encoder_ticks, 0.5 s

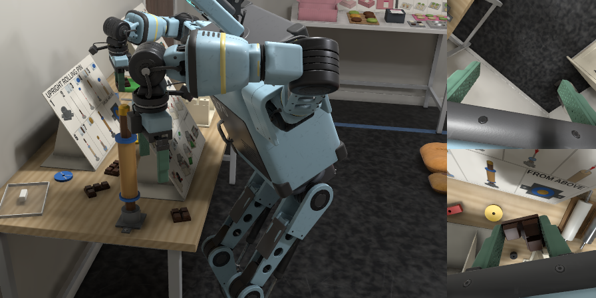R joints 125 102 -91 127 -92 102 27, 305 -505 202, -2 -11 -99, -6 -99 11, 50. L joints 2 129 32 97 126 -88 26, 462 388 362, 0 0 -100, 0 100 0, 110. Torso joints 417. Base. Camera 743 1317 887, -38 -81 -45, -91 41 3
3471,3210,1017,3492,1005,3205,2360,50,2068,3521,2412,3153,3477,1049,2339,110,417,0,0,2048

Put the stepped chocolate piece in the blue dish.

3456,3433,1049,3426,920,3166,1875,42,2065,3521,2412,3154,3477,1052,2339,110,420,0,0,2048
